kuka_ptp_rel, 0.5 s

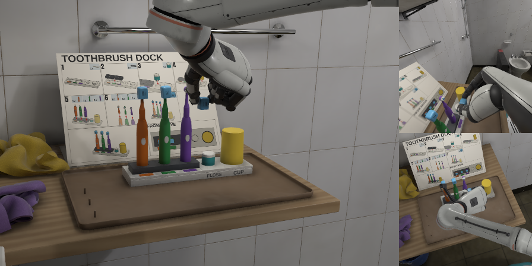R joints -33 -1 103 -88 105 127, 583 68 1007, 67 -17 -73, -24 -97 1, 6, tips 22 47 177, 22 86 178, 9 62 98, -14 58 87, -30 56 79. Torso joints 288. Camera -197 671 1190, 77 -58 -26, -60 -80 3

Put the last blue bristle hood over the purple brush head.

PTP_REL {A1 4.98, A2 -12.07, A3 8.19, A4 9.31, A5 -23.99, A6 -7.66}
GRIP(0.0)
SET_index({index_x -0.1, index_y 1.3, index_z 0.2})
SET_middle({middle_x -0.9, middle_y -1.1, middle_z 0.8})
SET_ring({ring_x 0.1, ring_y 0.1, ring_z 1.0})
